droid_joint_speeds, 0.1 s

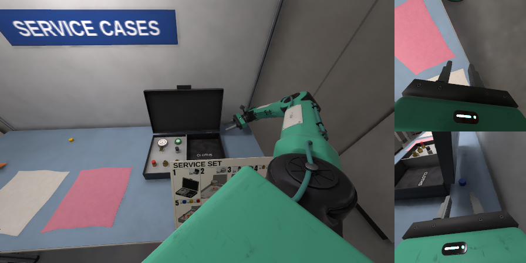R joints 76 74 -129 50 13 77 -129, 513 -654 61, 46 77 -44, 86 -52 0, 44. L joints 112 61 -120 109 -83 77 -119, 545 357 211, 1 0 -100, -30 95 0, 40. Torso joints 719. Base. Head -40 43. Camera 118 -55 666, 56 -47 -68, -64 -76 0

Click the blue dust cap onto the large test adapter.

[-0.02, -0.03, 0.01, 0.02, 0.01, -0.04, -0.01, 0.60, 0.00, 0.00, 0.00, 0.00, 0.00, 0.00, 0.00, 0.64, 0.000, 0.000, 0.000, 0.00, 0.00, 0.00]
